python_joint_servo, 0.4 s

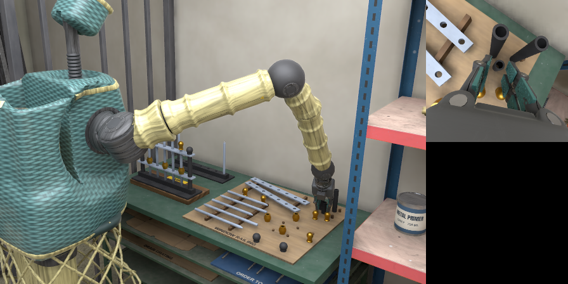R joints 123 41 4 92 5 -8 -63, 821 -514 61, 47 18 -87, 35 -94 0, 32. Torso joints 775. Base. Camera -709 -1331 915, 69 65 -33, 69 -73 0
arm.servo_j([2.143, 0.723, 0.071, 1.597, 0.089, -0.147, -1.106])
arm.gripper.move(0.032)
torso.move(0.775)
base.move(0.000, 0.000, 0.000)

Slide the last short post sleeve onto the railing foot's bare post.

arm.servo_j([2.115, 0.734, 0.091, 1.587, 0.083, -0.136, -1.113])
